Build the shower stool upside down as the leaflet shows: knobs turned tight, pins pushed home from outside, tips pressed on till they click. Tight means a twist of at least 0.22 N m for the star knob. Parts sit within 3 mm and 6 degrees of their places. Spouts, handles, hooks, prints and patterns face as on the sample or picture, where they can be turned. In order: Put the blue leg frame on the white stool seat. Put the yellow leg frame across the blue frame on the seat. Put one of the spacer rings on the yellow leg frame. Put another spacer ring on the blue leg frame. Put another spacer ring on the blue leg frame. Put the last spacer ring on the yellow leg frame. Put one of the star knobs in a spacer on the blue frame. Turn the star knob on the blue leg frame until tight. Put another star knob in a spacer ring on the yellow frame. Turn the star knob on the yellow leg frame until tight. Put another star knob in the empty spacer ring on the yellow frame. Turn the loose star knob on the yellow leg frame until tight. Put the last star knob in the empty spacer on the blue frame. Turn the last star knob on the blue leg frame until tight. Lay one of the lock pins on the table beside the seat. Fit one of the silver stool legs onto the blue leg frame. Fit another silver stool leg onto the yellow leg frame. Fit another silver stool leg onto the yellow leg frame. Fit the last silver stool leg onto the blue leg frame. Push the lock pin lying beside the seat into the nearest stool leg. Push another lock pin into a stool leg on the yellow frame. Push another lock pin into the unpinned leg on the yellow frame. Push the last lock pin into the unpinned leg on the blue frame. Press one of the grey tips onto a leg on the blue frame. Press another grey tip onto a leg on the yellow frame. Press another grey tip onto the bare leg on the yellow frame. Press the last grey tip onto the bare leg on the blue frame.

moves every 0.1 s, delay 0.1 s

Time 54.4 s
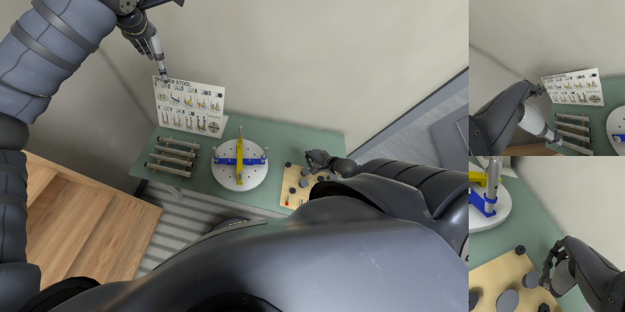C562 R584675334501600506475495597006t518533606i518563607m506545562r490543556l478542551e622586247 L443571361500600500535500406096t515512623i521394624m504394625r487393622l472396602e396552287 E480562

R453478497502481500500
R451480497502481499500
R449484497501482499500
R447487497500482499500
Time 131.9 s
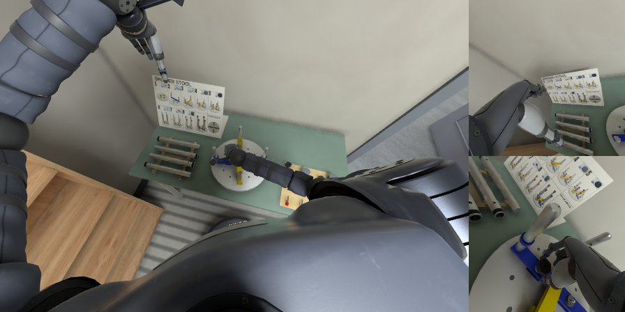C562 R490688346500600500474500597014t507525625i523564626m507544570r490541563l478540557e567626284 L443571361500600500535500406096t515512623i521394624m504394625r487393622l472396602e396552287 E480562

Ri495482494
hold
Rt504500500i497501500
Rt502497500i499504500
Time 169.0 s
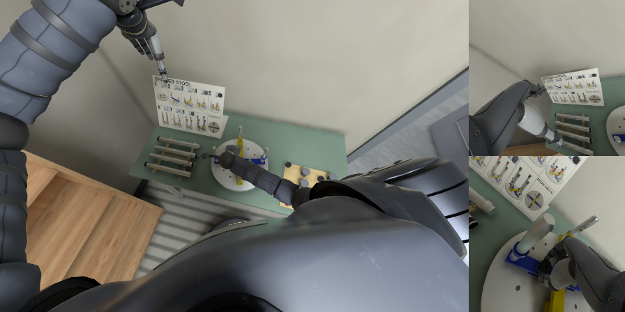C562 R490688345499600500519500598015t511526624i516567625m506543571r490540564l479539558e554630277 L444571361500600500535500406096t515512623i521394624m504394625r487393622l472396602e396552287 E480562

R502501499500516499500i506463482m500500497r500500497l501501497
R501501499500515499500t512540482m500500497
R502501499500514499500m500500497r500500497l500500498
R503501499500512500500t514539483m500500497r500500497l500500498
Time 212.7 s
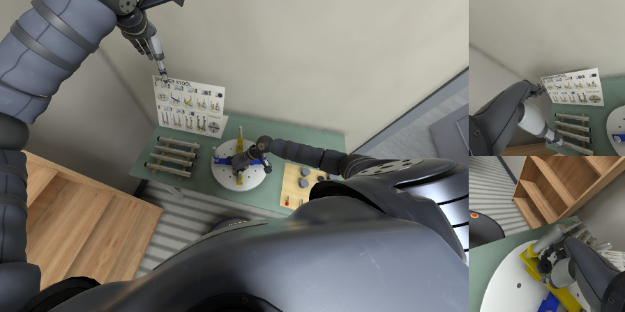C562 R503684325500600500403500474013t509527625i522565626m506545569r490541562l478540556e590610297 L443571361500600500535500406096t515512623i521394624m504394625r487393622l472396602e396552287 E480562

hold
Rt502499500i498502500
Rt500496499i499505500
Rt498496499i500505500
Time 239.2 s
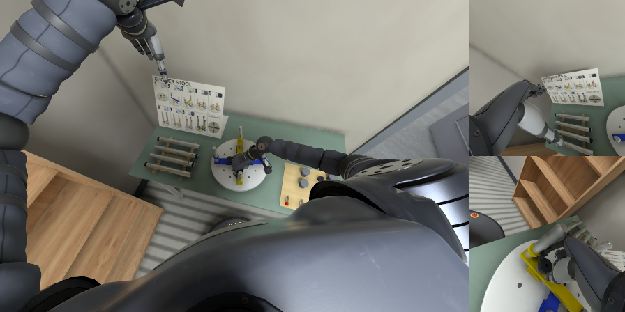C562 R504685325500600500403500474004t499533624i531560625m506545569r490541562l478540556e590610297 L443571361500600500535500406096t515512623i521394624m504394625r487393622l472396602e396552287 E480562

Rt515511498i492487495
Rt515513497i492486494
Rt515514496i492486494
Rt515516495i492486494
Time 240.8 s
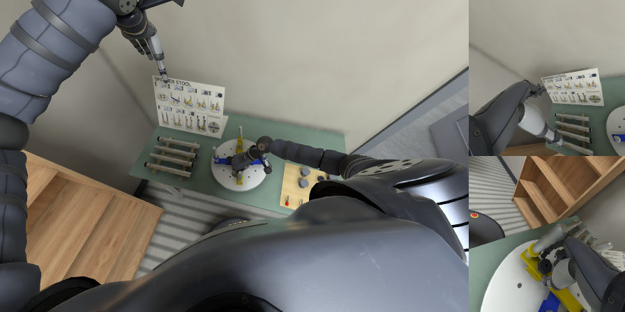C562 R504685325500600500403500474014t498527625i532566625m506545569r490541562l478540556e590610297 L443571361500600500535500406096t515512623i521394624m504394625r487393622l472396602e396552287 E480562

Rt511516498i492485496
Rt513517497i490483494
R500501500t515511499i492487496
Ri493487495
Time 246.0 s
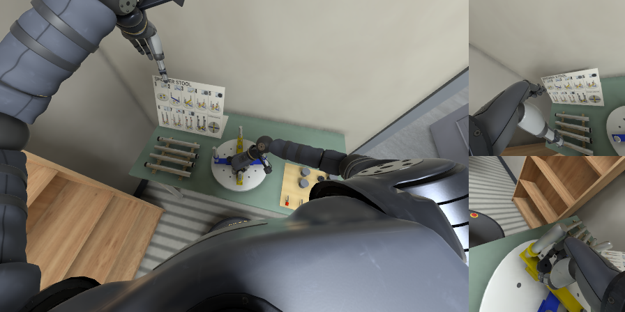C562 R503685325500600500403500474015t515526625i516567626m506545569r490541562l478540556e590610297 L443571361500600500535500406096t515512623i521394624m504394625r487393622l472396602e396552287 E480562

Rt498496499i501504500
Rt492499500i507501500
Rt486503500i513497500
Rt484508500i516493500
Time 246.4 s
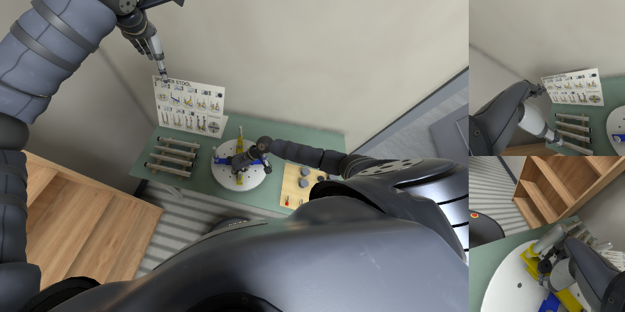C562 R504685325500600500403500474021t512522624i518571626m506545569r490541562l478540556e590610297 L443571361500600500535500406096t515512623i521394624m504394625r487393622l472396602e396552287 E480562

Rt489509500i511492500
Rt499511500i502489499
Rt509515499i493485496
Rt514517497i490483494
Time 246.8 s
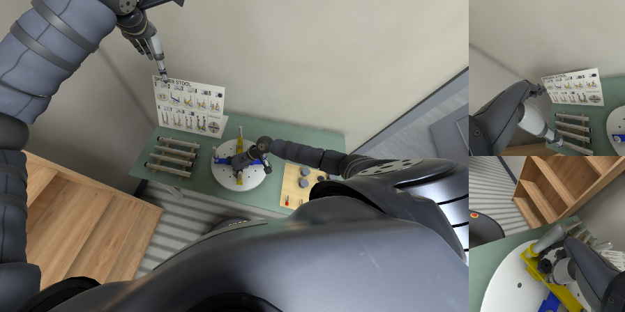C562 R504685325500600500403500474006t498532624i532561625m506545569r490541562l478540556e590610297 L443571361500600500535500406096t515512623i521394624m504394625r487393622l472396602e396552287 E480562

Rt516511499i492487495
hold
Rt516511498i493487495
Rt515513496i492486494
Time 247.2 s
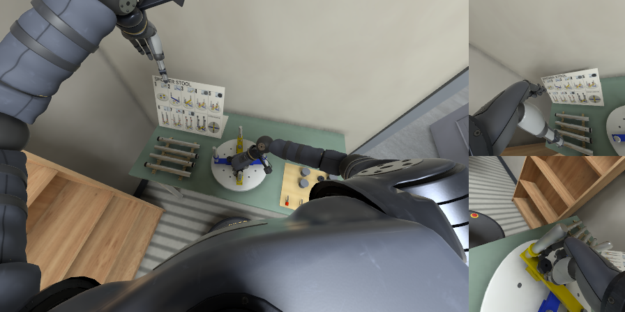C562 R503685325500600500403500474007t501532625i529562626m506545569r490541562l478540556e590610297 L443571361500600500535500406096t515512623i521394624m504394625r487393622l472396602e396552287 E480562

Rt515514496i491486494
Rt515515495
Rt515517495i494484494
Rt514518494i495483494
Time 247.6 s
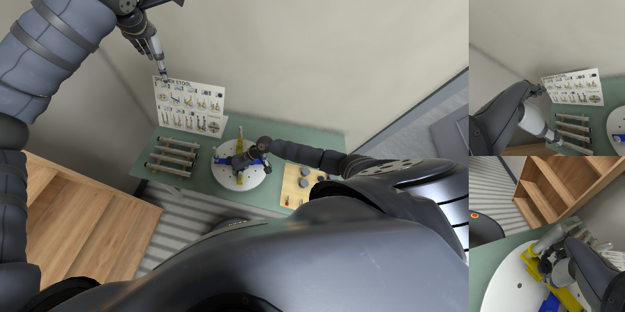C562 R504685325500600500404500474012t506528624i522565626m506545569r490541562l478540556e590610297 L443571361500600500535500406096t515512623i521394624m504394625r487393622l472396602e396552287 E480562

Rt513519494
Rt506499500i496502500
Rt505496500i499505500
Rt504496500i500505500
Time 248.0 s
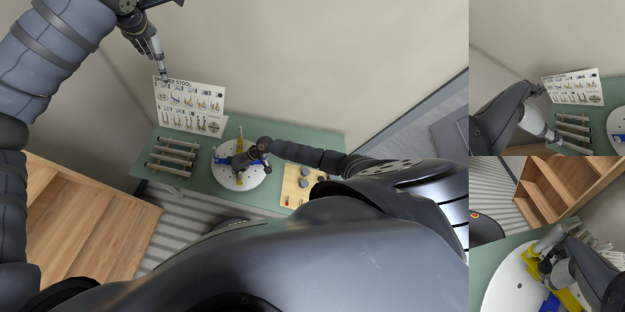C562 R504685325500600500404500473015t511526624i516567626m506545569r490541562l478540556e590610297 L443571361500600500535500406096t515512623i521394624m504394625r487393622l472396602e396552287 E480562

R500501500t497498500i505503500
Rt489502500i511499500
Rt484506500i515494500
Rt485508500i513492500
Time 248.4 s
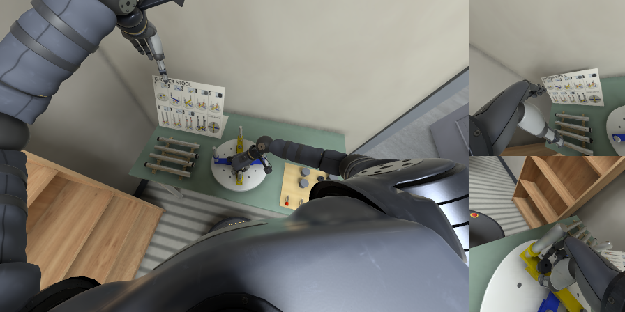C562 R504685325500600500403500474020t507523625i523571626m506545569r490541562l478540556e590610297 L443571361500600500535500406096t515512623i521394624m504394625r487393622l472396602e396552287 E480562

Rt494510500i505491499
Rt506514499i497487497
Rt513518498i491483495
Rt516512499
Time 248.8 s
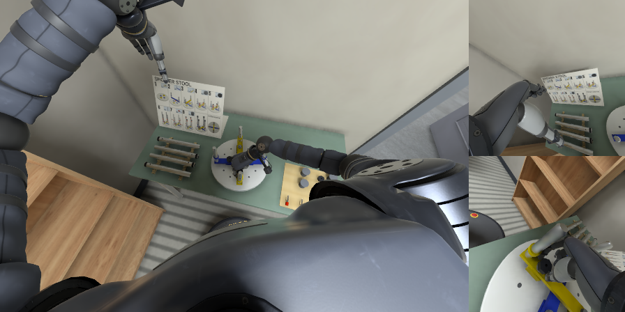C562 R504685325500600500403500474005t499533625i532561625m506545569r490541562l478540556e590610297 L443571361500600500535500406096t515512623i521394624m504394625r487393622l472396602e396552287 E480562

hold
Rt516511498i492487495
Rt516512497i491486494
Rt517512496i491486494
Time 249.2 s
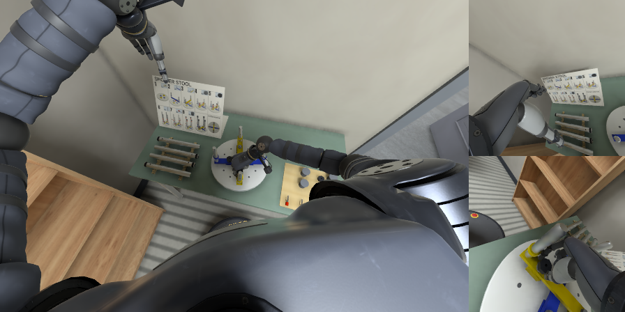C562 R504685325500600500404500474006t500532624i529562626m506545569r490541562l478540556e590610297 L443571361500600500535500406096t515512623i521394624m504394625r487393622l472396602e396552287 E480562

Rt518514496i492486494
Rt518515495i493485494
Rt518517495i494485494
Ri495484494
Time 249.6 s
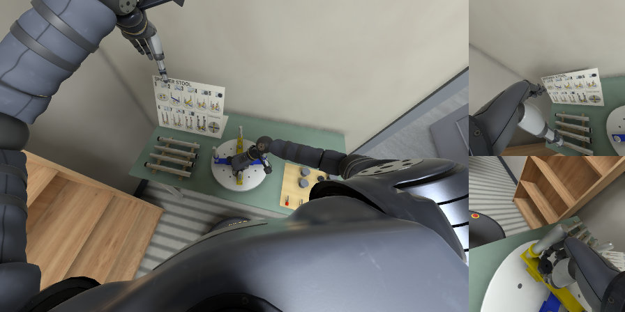C562 R503685325500600500404500473011t502529624i523564625m506545569r490541562l478540556e590610297 L443571361500600500535500406096t515512623i521394624m504394625r487393622l472396602e396552287 E480562

Rt513517495
Rt512510498i498491497
Rt512499500i498502499
Rt512495501i498507500
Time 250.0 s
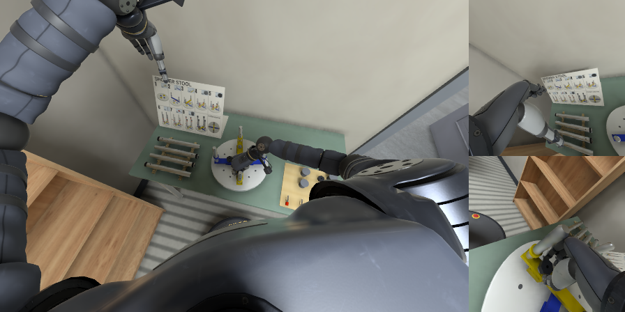C562 R503685325500600499404500473014t504526623i517565625m506545569r490541562l478540556e590610297 L443571361500600500535500406096t515512623i521394624m504394625r487393622l472396602e396552287 E480562

hold
Rt504498500
hold
hold
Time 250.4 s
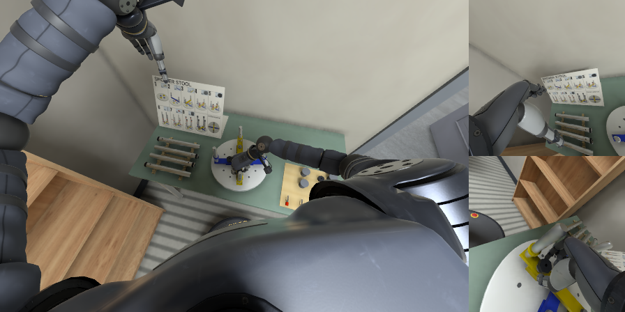C562 R503685325500600500403500474021t515522624i515572625m506545569r490541562l478540556e590610297 L443571361500600500535500406096t515512623i521394624m504394625r487393622l472396602e396552287 E480562

hold
Rm500499504r500500502l500500501
Rr500498503l500500502
Rt500501500i500499500m500499505r500499504l501499504
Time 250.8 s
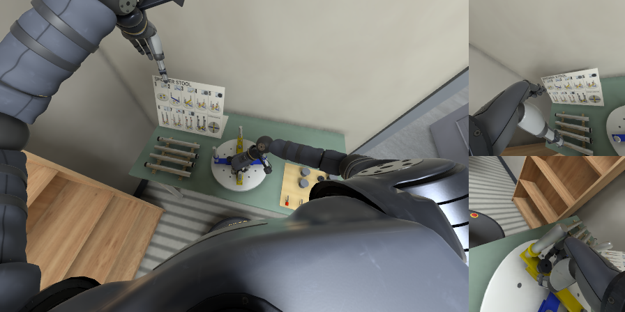C562 R504685325500600500403500474021t515522624i515572625m506544572r490541563l478540557e590610297 L443571361500600500535500406096t515512623i521394624m504394625r487393622l472396602e396552287 E480562

Rt500504500i500496500
R500499500m500500501
R501499500500505500500i500496500
R500500500500512500500
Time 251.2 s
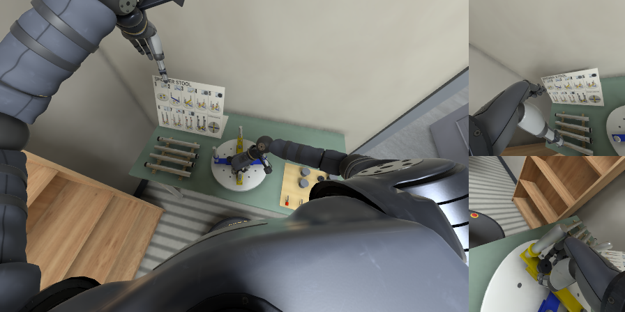C562 R504684325500600500403500476018t515524624i515570625m506544574r490540566l479539560e590610297 L443571361500600500535500406096t515512623i521394624m504394625r487393622l472396602e396552287 E480562

R500501499500518500500t502522494i503477493m500500498r500500498l500500498
R500500499500521500500t504540482i506461481m500500497r500500497
R501501500500522501500t507548474i509454473m500500497l500500497
R500500500500522501500i508455473m500500497r500500497
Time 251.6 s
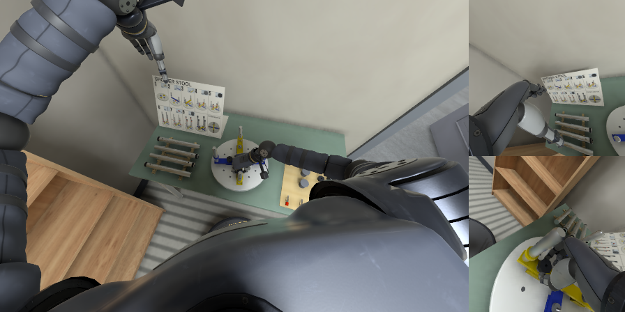C562 R504685325500600500400500505013t512528623i517567625m506544571r490540564l479540557e594611291 L443571361500600500535500406096t515512623i521394624m504394625r487393622l472396602e396552287 E480562

R500500500500521500500t510547474i508454472m500500497r500500497l501501498
R500500501500521500500t513546475m500500497r500500497l501501498
R500500502501520500500i508453472m500500497r500500497l501501498
R500500503501519499500t518545475m500500497l500500498
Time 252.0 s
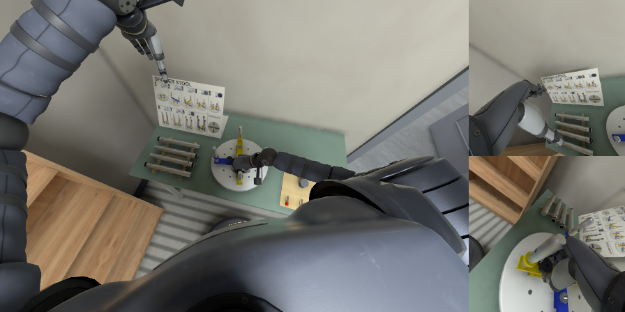C562 R504685325499600499406499534011t505530622i518567624m506544568r490540561l479541555e594615281 L443571361500600500535500406096t515512623i521394624m504394625r487393622l472396602e396552287 E480562

R500500503501513499500t519545474m500500497r500501497l500500498
Rt521545474m500500497l500500498
hold
Rt523545474m500501498r500501498l500501498
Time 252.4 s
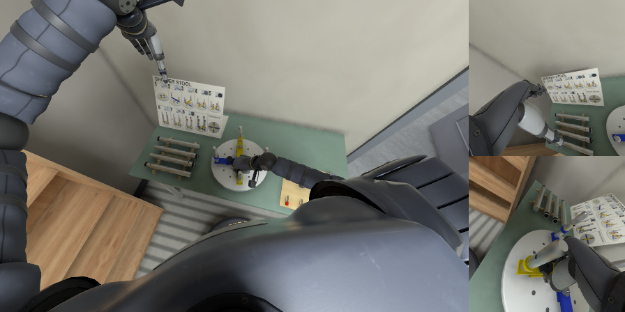C562 R504685325499600500410500544010t504530622i518566624m506544564r490541558l479541553e593617277 L443571362500600500535500406096t515512623i521394624m504394625r487393622l472396602e396552287 E480562

R500501500500500500500
Rt524546473i507454473r500501499
hold
Rt525546473i508454473r499502499
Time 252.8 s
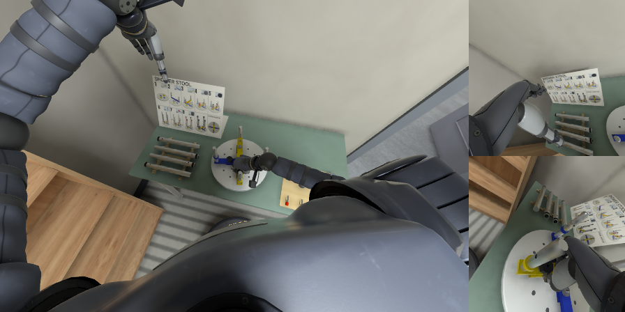C562 R504685324499600500410499543011t504530622i518567624m506545563r490542556l478542551e593617277 L443571361500600500535500406096t515512623i521394624m504394625r487393622l472396602e396552287 E480562

hold
Rt514526491i502474490r500501500
Rt499500500i501500500r501499500
Rt499499499i501501500
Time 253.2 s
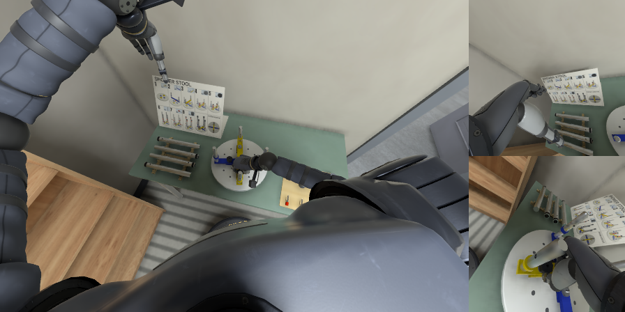C562 R504685325499600500410500543012t505529623i519567625m506545563r490543556l478542551e593617277 L443571361500600500535500406096t515512623i521394624m504394625r487393622l472396602e396552287 E480562

Rt499498499i499503500r500499500
Rt500498499i499503500
Rt501498500i500503500
hold
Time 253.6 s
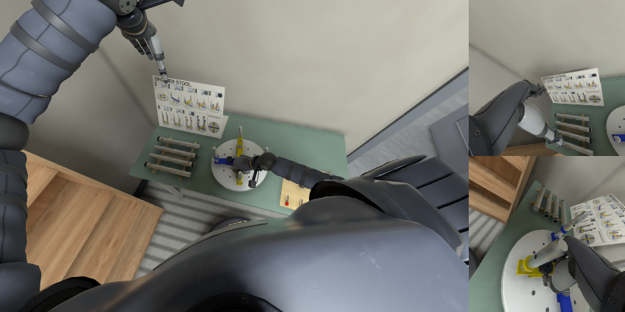C562 R504685324499600500410500544017t504526622i518571625m506545563r490542556l478542551e593617276 L443571361500600500535500406096t515512623i521394624m504394625r487393622l472396602e396552287 E480562

Rt504494501i499501500m500499504r500499503l500499501
Rt507495502i498500501m500500506r500499504l501498505
Rt507497502i497499501m500500506r500499507l500499504
Rt506500501i498499500m500500506l501498504
R500501501500498500500t505500501i499500500m500500505r500500506l500499505
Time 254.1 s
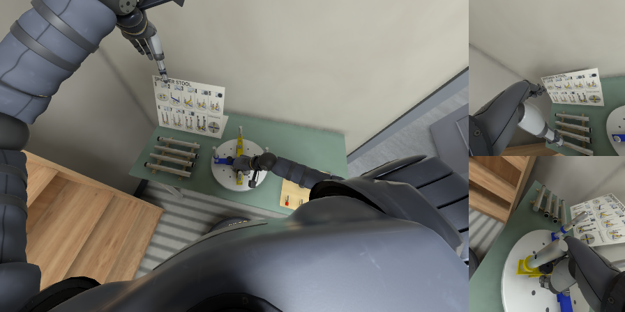C562 R504685324499600500410500544022t511521624i516572626m506544569r490540562l478540555e593617276 L443571361500600500535500406096t515512623i521394624m504394625r487393622l472396602e396552287 E480562

R501500503500495500500m500499504r500500502
R501499504500489500500t501500500m500500502r500500502
R501500503500482500500m500500501
R501500502500477500500m500500501
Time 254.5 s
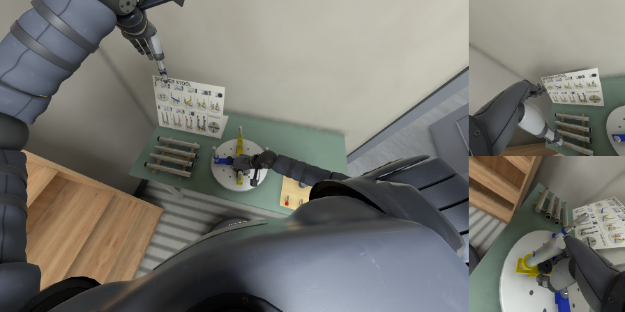C562 R504684326500600500406500533022t515521624i515572626m506544573r490540565l478539559e594614284 L443571361500600500535500406096t515512623i521394624m504394625r487393622l472396602e396552287 E480562

R501500502500476500500
R500500501500479500500
R499500501500484500500
R500500500500490500500
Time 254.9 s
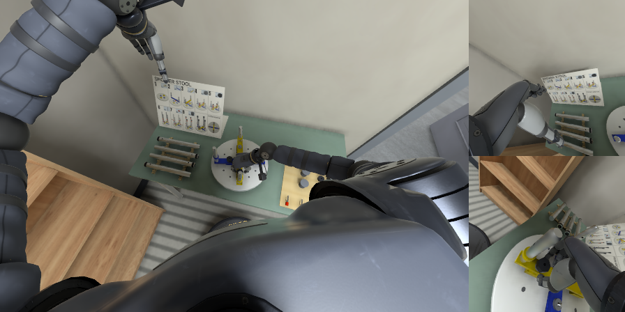C562 R504684326500600500400500505021t515521624i515572626m506543574r490540566l478539559e594609293 L443571361500600500535500406096t515512623i521394624m504394625r487393622l472396602e396552287 E480562

hold
hold
hold
R500503498t500504500i500494500
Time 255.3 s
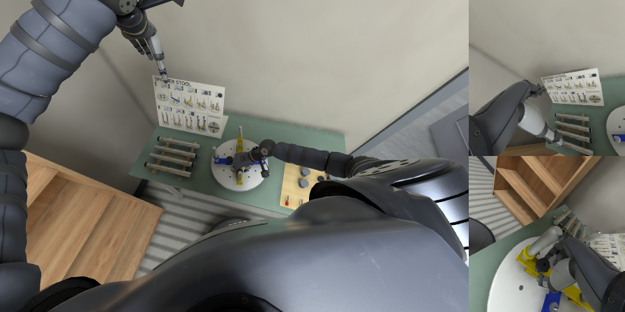C562 R504684326500600500400500496021t515521624i515572626m506543574r490540566l478539559e593609295 L443571361500600500535500406096t515512623i521394624m504394625r487393622l472396602e396552287 E480562

R499504497
R499503497500504499500i500494500
R500501499500510499500t500504500i500500499
R500501499500514500500t502518496i503480494m500500499r500500499l501500499
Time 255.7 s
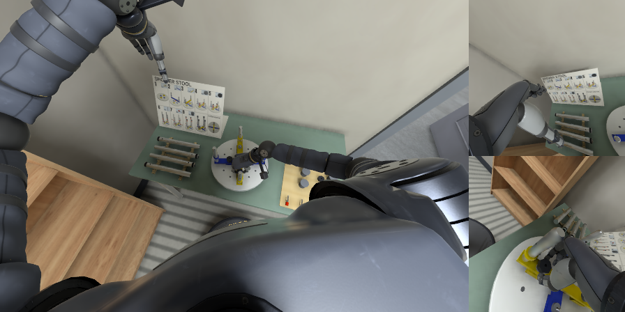C562 R504685325501600500400501500017t515524624i515569626m506543574r490540566l478539559e593609294 L443571361500600500535500406096t515512623i521394624m504394625r487393622l472396602e396552287 E480562

R501501500500515500500t504536486i506463483m500500497r500500497l501500497
R500501500500515500500t508548474i510451470
R500501500500516500500m500500497r500500497l501500497
R501500500500516500500t510547474i509452470m500500497r500500497l501501497
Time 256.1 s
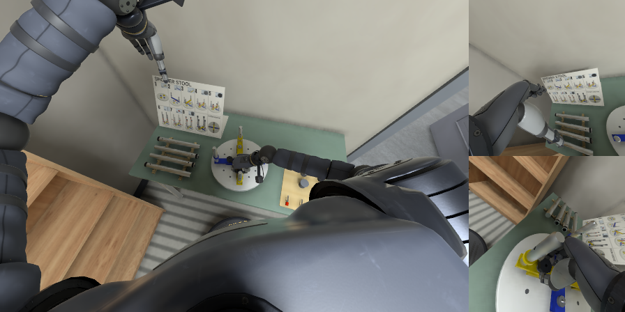C562 R504685325500600499403501525012t511528623i516567625m506543571r491540563l479539556e594612287 L443571361500600500535500406096t515512623i521394624m504394625r487393622l472396602e396552287 E480562

R500500501500515500500m500500497
R500500502501514500500t514544475m500500497r500500497l500500498
R500500502501512500500i509450470m500500497r499500497l500500498
R500500503501507500500
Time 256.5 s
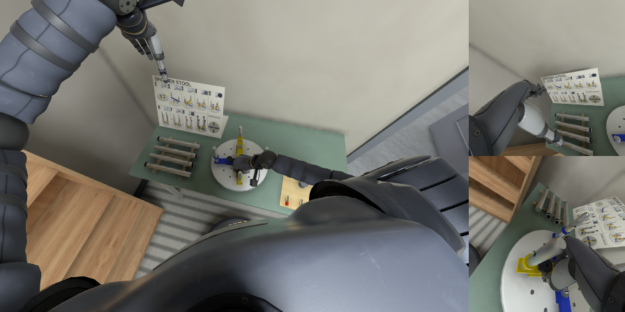C562 R504685325500600499410500543011t507530623i517568625m507544567r490540559l479539553e594616279 L443571361500600500535500406096t515512623i521394624m504394625r487393622l472396602e396552287 E480562

Rt518544475m500500497r500501498l500501498
hold
R500500503500501499500
Rt520544474m500501498r499501499l500501499
hold
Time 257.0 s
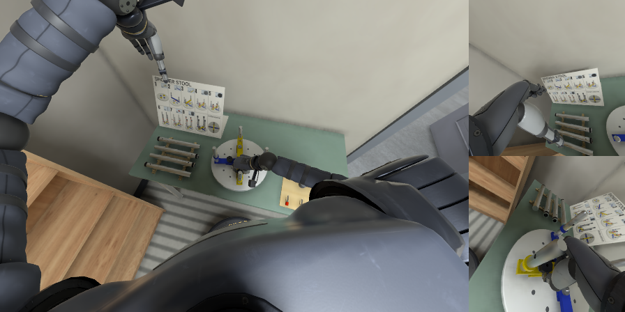C562 R504685325500600499411500545011t506530623i517568625m507544564r491541557l479540552e593616278 L443571361500600500535500406096t515512623i521394624m504394625r487393622l472396602e396552287 E480562

R500501500500500500500
Rt520545474i509451471r500501499l500501500
hold
Rt521545474r500501499
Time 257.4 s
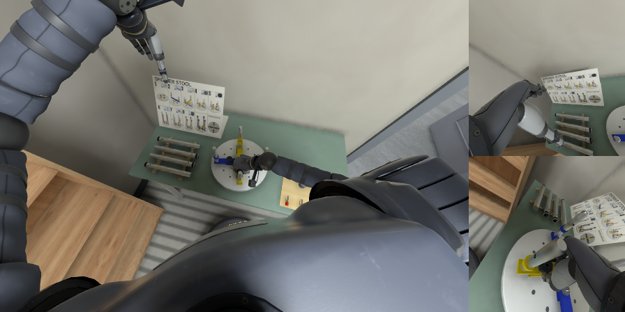C562 R504685325500600499410500544011t507530623i517568625m507545563r490542556l478542551e593616278 L443571361500600500535500406096t515512623i521394624m504394625r487393622l472396602e396552287 E480562

Rt519539481i507455476
Rt509518495i501480494
Rt500499500i500501500
Rt500499500i500503500
Rt501498499i500504500
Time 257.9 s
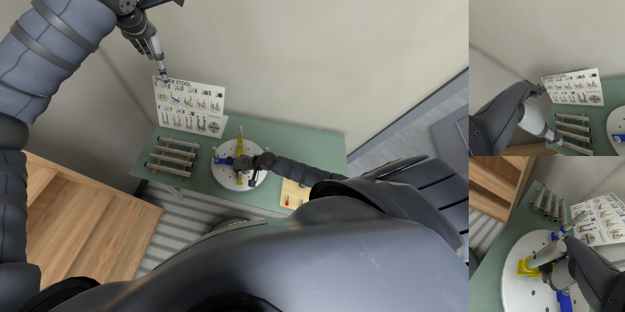C562 R504685325500600499411500545015t506527623i517570625m507545563r490543556l478542551e593616278 L443571361500600500535500406096t515512623i521394624m504394625r487393622l472396602e396552287 E480562

Rt501497499i500504500
hold
hold
Rt504495501i499500500m500499505r500500503l500499501
Rt506496502i499498500m500500506r500499504l501497503
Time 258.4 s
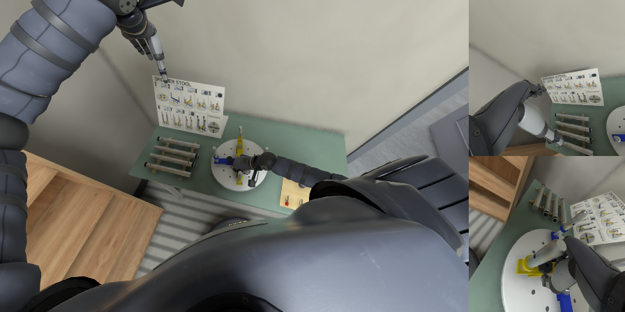C562 R504685325500600499411501545019t507525622i517573625m507545563r490543556l478542551e593616278 L443571361500600500535500406096t515512623i521394624m504394625r487393622l472396602e396552287 E480562

Rt506498502m500501507r500498507l501498506
Rt505500501i499501500m500500507r500498508l501498507
R500501501501496500500t504508499i500494499m500499504r500499505l500500504
R500500502501491500500t503515497i501487497m500499499r500500499l500501500
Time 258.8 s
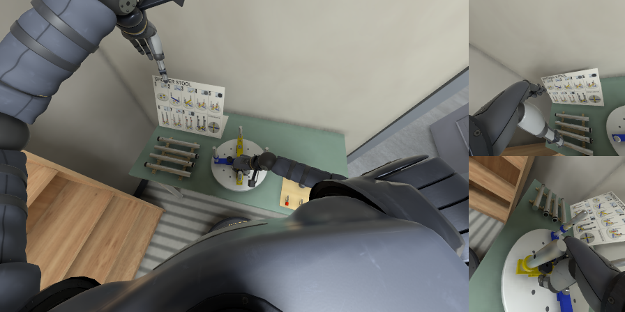C562 R504685325500600499411501545022t513521624i516572625m507544571r490540563l479539557e593616278 L443571361500600500535500406096t515512623i521394624m504394625r487393622l472396602e396552287 E480562

R500500503500484500500t501498501i500501501m500500502r500500501l500500501
R500500502500477500500i499503501
R500499502501473500500t499495501i499504501m500500502
R500500502500472501500t499498500i499501500m500500501
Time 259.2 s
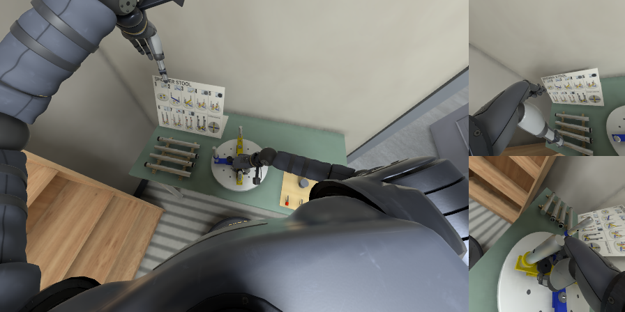C562 R504684326500600500402500519021t515522625i515572626m507544574r490540566l478539559e595610291 L443571361500600500535500406096t515512623i521394624m504394625r487393622l472396602e396552287 E480562

R500500501500477501500
R500500500500484500500
R500501499500491500500
hold
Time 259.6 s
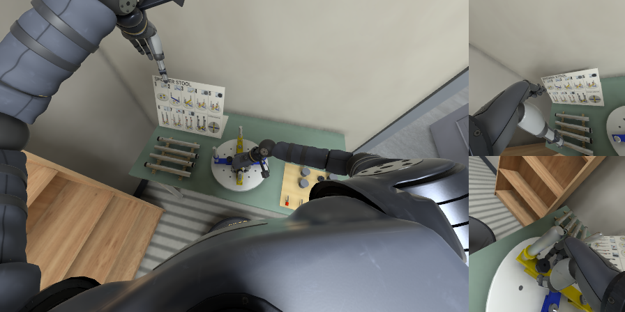C562 R504684326500600501400500491022t515521625i515573625m507543574r490540566l478539559e593607298 L443571361500600500535500406096t515512623i521394624m504394625r487393622l472396602e396552287 E480562

hold
R499501499499500500500t500503500i500497500
R499501498498500499500t500506500i500494500
R500501499499502499500
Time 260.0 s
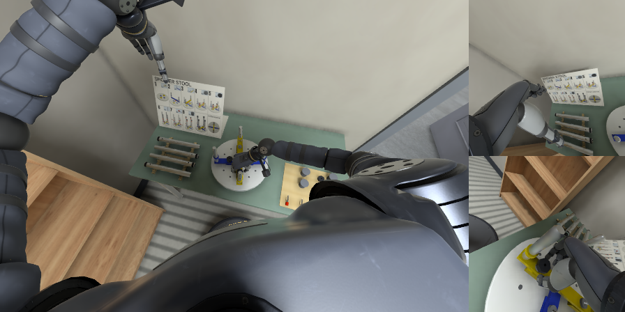C562 R504684326500600500401500488022t515521624i515572625m507543575r490540566l478539559e593607298 L443571361500600500535500406096t515512623i521394624m504394625r487393622l472396602e396552287 E480562

R500501499500505500500t500502500i500494500
R500501499500506500500t501510498i502490498m500500499
R500501500500505500500t503530489i505471488m500500497r500500497l501500498
R500502500500505500500t507546477i509456475
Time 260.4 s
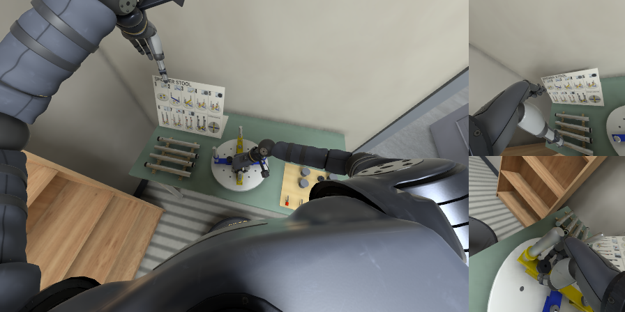C562 R504684325500600499400500494016t514525625i515567626m507543574r490540566l478539559e593607297 L443571361500600500535500406096t515512623i521394624m504394625r487393622l472396602e396552287 E480562

R500501500500505500500t507549473i510453471m500500497r500500497l501501497
R500501500500505500500t507550472m500500497r500500497
R500501500500505500500i510453471m500500497r500500497l501500498
R499500500500506500500t508547473i510451470m500500497r500500497l500500498
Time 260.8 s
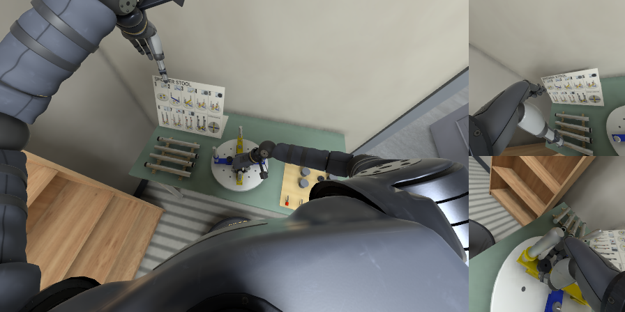C562 R504684325500600499400500501012t514528624i515568625m507544570r490540562l479540556e594608296 L443571361500600500535500406096t515512623i521394624m504394625r487393622l472396602e396552287 E480562

R498500500500506500500t508546474m500500497r500500497l500500498
R497500500500505500500
R498500501501505500500t510545474i510450470m500500497r500501497l500501498
R498500501501505500500
